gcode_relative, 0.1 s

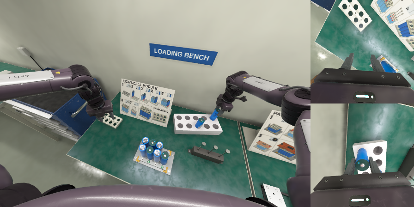R 601 -418 145, -1 0 -100, -100 2 1, 40. L 448 296 236, 0 0 -100, 34 -94 0, 52. Base. Camera 138 3 738, 66 4 -75, 5 -100 0

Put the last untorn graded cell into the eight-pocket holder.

T1 G91 G1 X-0.3 Y-0.6 Z24.2 A0.0 B0.0 C0.0 S0.0
T2 G91 G1 X-0.3 Y0.0 Z0.1
